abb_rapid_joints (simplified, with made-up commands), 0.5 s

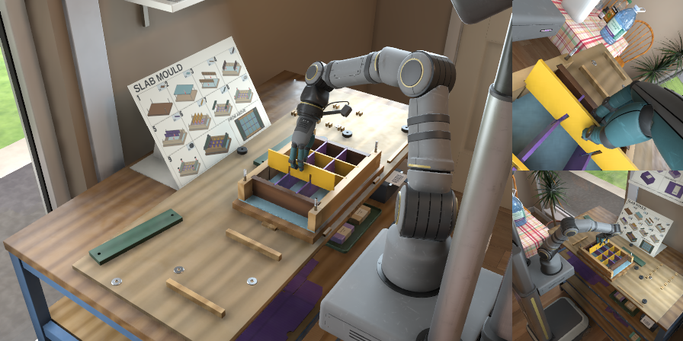R joints 65 31 44 95 14 81 -122, 405 -105 120, 0 5 -100, -9 99 5, 0, tips 13 35 105, 18 47 106, 3 46 105. Torso joints 541. Base. Camera -187 883 879, 49 -67 -56, -81 -59 -1
MoveAbsJ [65.0,31.5,43.9,94.7,14.0,81.3,-121.7], v10, fine, tool0;
g_MoveTo 0.0;
Set_thumb [13.4,34.5,104.8];
Set_index [18.1,47.1,105.6];
Set_middle [3.4,46.3,105.2];
Set_torso [541.4];
Set_base [0.0,0.0,0.0];

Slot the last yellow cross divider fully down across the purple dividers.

MoveAbsJ [64.0,32.5,43.4,94.8,13.1,80.3,-121.2], v10, fine, tool0;
Set_thumb [14.9,44.4,101.5];
Set_index [17.6,41.3,103.5];
Set_middle [3.6,42.4,103.4];
